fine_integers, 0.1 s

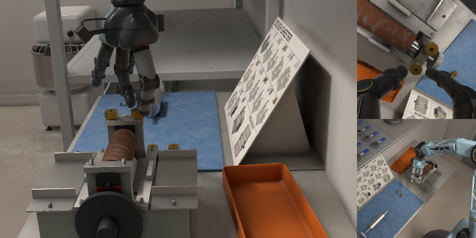R 696 -185 207, 1 0 -100, -59 81 0, 32, tips 0 -29 176, 30 125 157, 0 27 178, -30 125 157. Camera 892 -1083 503, -12 93 -35, 99 11 -4
69627,-18470,20670,-9734,29769,3,3247,0,-2890,17560,3034,12453,15695,0,2686,17752,-3034,12478,15696

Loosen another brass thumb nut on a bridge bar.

69649,-18523,20849,-3162,31199,32,3330,0,-2906,17554,3034,12500,15712,0,2723,17746,-3034,12393,15738
